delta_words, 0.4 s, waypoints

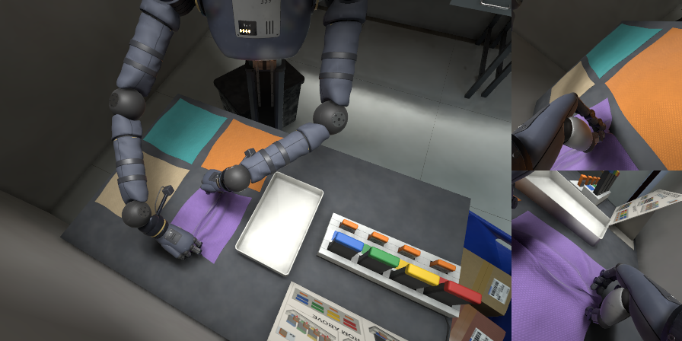R -263 875 211, 0 100 0, 88 0 -48, 30, tips 15 22 125, 24 67 126, 7 66 125, -10 40 66, -21 39 59. L -175 849 397, -1 100 -1, 87 0 -49, 0, tips 13 -33 124, 22 -43 123, 7 -45 124, -10 -43 56, -22 -42 50. Base. Camera 891, -5 88 48, 100 6 0

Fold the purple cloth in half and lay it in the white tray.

R left 1 down 3 away 1 tipaway 0 close 8t500501500i499492500m500492500r500500500l500500500 L near 1 open 1t505478492i497506497m498508495r500500500l500500500 B500500500
